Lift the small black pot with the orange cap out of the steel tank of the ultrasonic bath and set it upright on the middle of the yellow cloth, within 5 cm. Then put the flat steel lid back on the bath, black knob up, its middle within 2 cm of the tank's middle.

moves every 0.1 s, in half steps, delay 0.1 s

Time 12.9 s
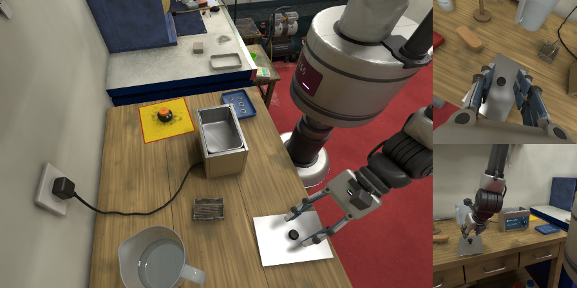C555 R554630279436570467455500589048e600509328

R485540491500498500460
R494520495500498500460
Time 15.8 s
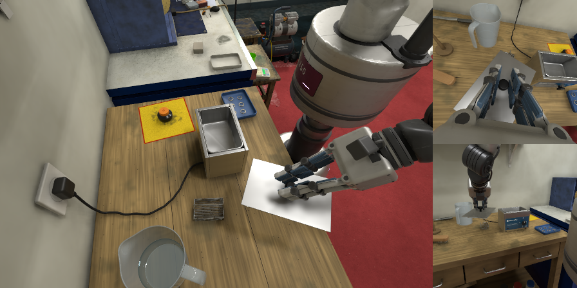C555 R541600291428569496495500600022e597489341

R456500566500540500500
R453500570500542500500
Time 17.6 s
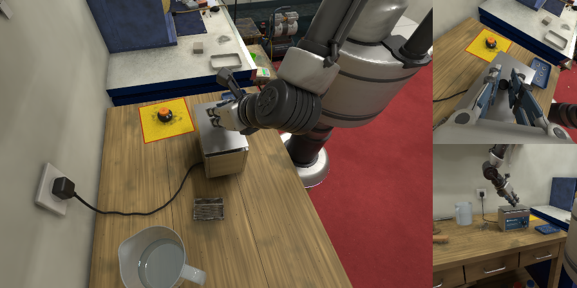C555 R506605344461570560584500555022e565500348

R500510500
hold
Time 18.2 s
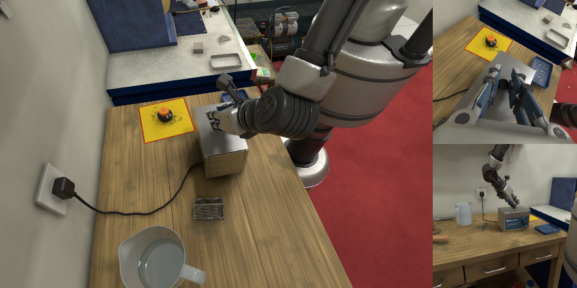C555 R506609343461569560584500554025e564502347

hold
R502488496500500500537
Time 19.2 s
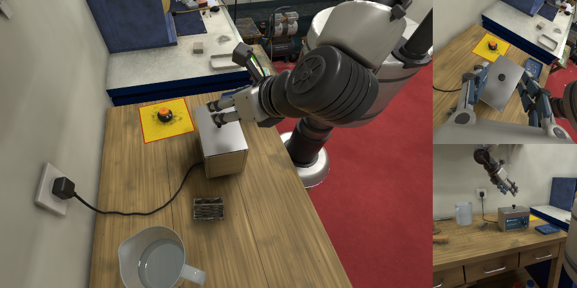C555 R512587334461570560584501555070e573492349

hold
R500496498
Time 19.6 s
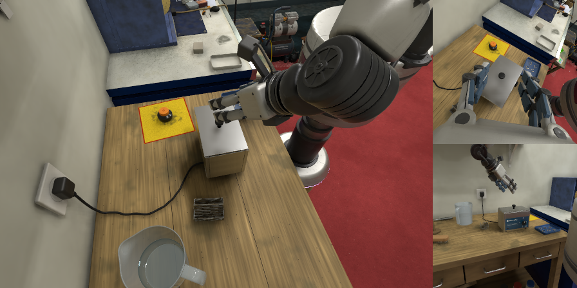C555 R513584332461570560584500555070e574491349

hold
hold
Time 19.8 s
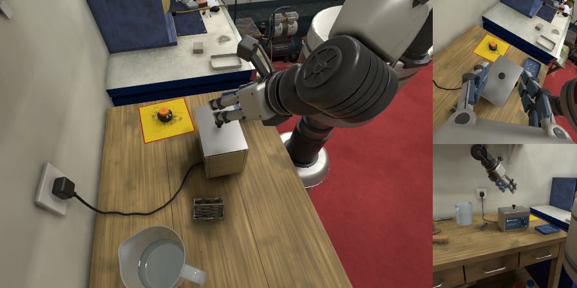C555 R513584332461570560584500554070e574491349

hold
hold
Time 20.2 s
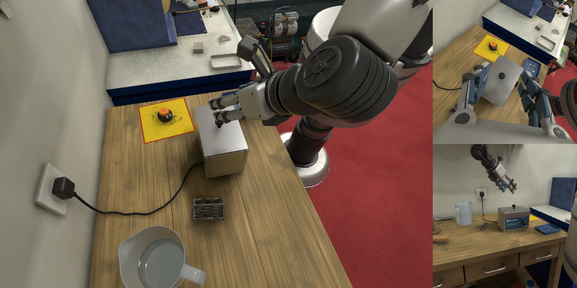C555 R513584332461570560584500554070e574491349

done
